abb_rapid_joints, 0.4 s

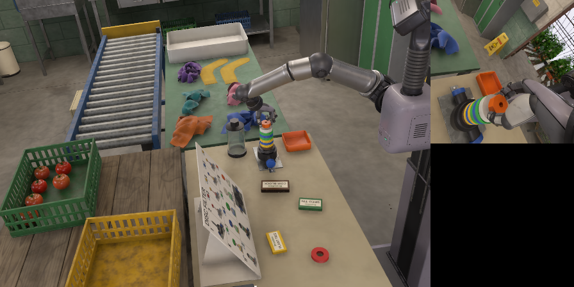R joints 125 -4 -20 65 -2 -92 145, 495 -275 177, 1 1 -100, -93 -36 -1, 31, tips 14 18 104, 19 62 105, 5 62 105, -9 34 52. Torso joints 772. Base. Camera 750 1170 1093, -2 -83 -56, -99 10 -10
MoveAbsJ [125.1,-3.7,-20.0,65.4,-1.6,-92.4,145.2], vmax, fine, tool0;
g_MoveTo 31.0;
Set_thumb [14.2,18.2,104.2];
Set_index [19.5,61.7,104.8];
Set_middle [4.7,62.0,104.7];
Set_ring [-8.5,33.8,52.2];
Set_torso [771.8];
Set_base [0.0,0.0,0.0];

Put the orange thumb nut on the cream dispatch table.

MoveAbsJ [142.5,-10.3,-12.3,96.9,-27.0,-52.3,110.4], vmax, fine, tool0;
g_MoveTo 16.6;
Set_thumb [11.7,26.2,102.2];
Set_index [19.1,57.7,104.0];
Set_middle [5.7,55.7,103.8];
Set_ring [-8.5,33.8,49.1];
Set_base [0.1,-0.1,0.0];
